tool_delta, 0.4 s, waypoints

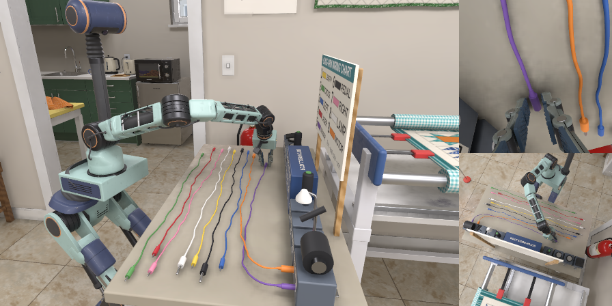R 162 522 1285, 12 87 49, -97 0 23, 21. Base. Camera 548, 0 35 94, 100 0 0

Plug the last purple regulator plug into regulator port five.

R500500501500500500479
